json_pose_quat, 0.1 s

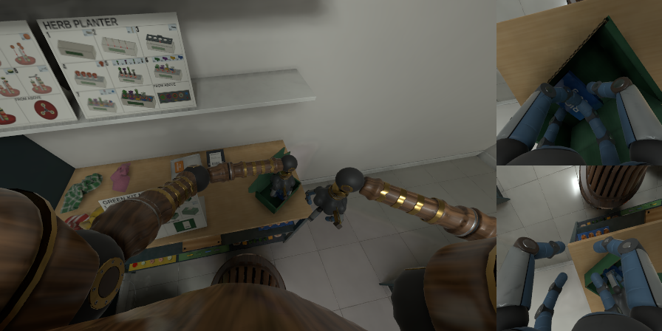R 407 -302 211, 0 0 -100, 71 71 0, 80, tips 0 -50 179, 50 0 179, 0 50 179, -50 0 179. L 567 -142 57, -1 1 -100, -75 66 1, 65, tips 0 33 178, 8 0 164, 0 -52 183, -7 0 164. Base. Head 5 55. Camera 109 2 965, 57 5 -82, 9 -100 0
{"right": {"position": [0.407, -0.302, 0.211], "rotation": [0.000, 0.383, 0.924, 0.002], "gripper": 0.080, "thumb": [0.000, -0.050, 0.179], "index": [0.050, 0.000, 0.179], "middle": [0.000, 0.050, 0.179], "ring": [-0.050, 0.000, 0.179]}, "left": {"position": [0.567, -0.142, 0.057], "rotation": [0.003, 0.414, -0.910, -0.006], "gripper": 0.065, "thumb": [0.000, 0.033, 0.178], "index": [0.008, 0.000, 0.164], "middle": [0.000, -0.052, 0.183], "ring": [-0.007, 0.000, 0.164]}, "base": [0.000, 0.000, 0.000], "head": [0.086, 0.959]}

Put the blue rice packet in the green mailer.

{"right": {"gripper": 0.079, "thumb": [0.000, -0.050, 0.178]}, "left": {"position": [0.571, -0.141, 0.032], "rotation": [-0.002, 0.414, -0.910, -0.001], "gripper": 0.050, "thumb": [0.000, 0.026, 0.176], "index": [0.003, 0.000, 0.160], "middle": [0.000, -0.043, 0.181], "ring": [-0.002, 0.000, 0.160]}}
